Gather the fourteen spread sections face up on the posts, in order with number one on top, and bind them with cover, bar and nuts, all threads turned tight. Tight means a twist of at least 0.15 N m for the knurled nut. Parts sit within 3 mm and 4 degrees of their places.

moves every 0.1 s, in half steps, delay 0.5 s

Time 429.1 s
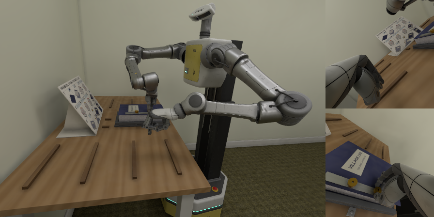C518 R480580492499600500516500599015t516535633i526566635m506566634r489546560e448499536 L488577407462593502592538495000t522453587i519448634m506453580r489457572e618537393

R504498501498610499500t501526490i497487495
R504498501497612500500t501526490
R504498501496604499500t500520493i498491497m500493497
R503498500497564498500t500507498i500497499m500498499
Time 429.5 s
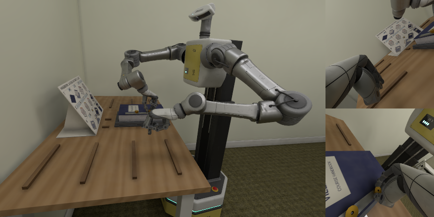C518 R480580492499600501584500555015t516535633i526566635m506565634r489546560e443506552 L488576407462593502592538495000t522453587i519448634m506453580r489457572e618537393

R503498500497522498500t500500499i501500500m500501500
Rt500500499i500501500
Rt500501500i500501500m500501500
Rt500501500i500502500m500502500
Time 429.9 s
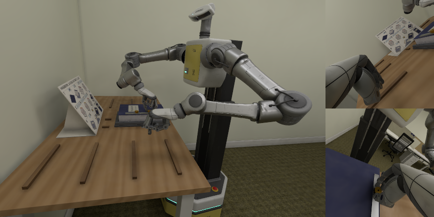C518 R480580493499600502597502474015t516534633i526565634m506565634r489546560e440508574 L488576407462593502592538495000t522453587i519448634m506453580r489457572e618537393

Rt500499500i500504500m500503500
Rt499496500i500506501m500506501r500499503
Rt499495500i499506500m500506501r500499506
Ri499504501m500505501r500499506
